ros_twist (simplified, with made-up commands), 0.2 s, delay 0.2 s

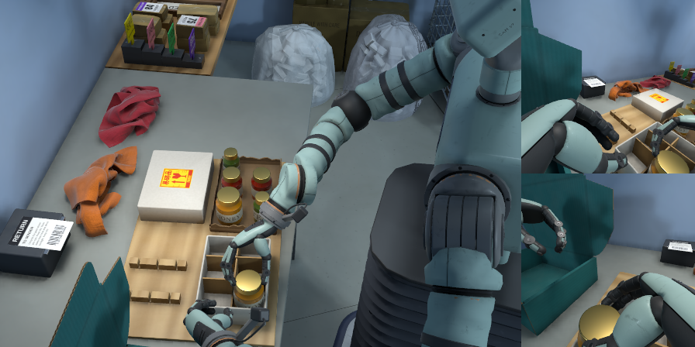R 371 257 112, -26 67 -70, 93 36 -1, 43, tips 12 11 105, 18 66 105, 3 67 105. L 377 372 179, -1 -77 -64, -100 1 1, 14, tips 13 -26 105, 18 -53 105, 4 -53 106. Base. Camera 128 831 1037, 25 -65 -72, -94 -35 -1

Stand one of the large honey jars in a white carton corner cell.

right_twist: {linear: {x: 0.004, y: -0.002, z: -0.019}, angular: {x: 0.00, y: 0.00, z: 0.00}}
right_gripper: {position: 0.030}
right_thumb: {thumb_x: -0.012, thumb_y: -0.070, thumb_z: 0.010}
right_index: {index_x: 0.004, index_y: 0.046, index_z: 0.005}
right_middle: {middle_x: -0.001, middle_y: 0.030, middle_z: 0.005}
left_twist: {linear: {x: 0.000, y: 0.000, z: 0.000}, angular: {x: 0.00, y: 0.00, z: 0.00}}
left_gripper: {position: 0.015}
left_thumb: {thumb_x: 0.000, thumb_y: 0.000, thumb_z: 0.000}
left_index: {index_x: 0.000, index_y: 0.000, index_z: 0.000}
left_middle: {middle_x: 0.000, middle_y: 0.000, middle_z: 0.000}
cmd_vel: {linear: {x: 0.000, y: 0.000}, angular: {z: 0.00}}
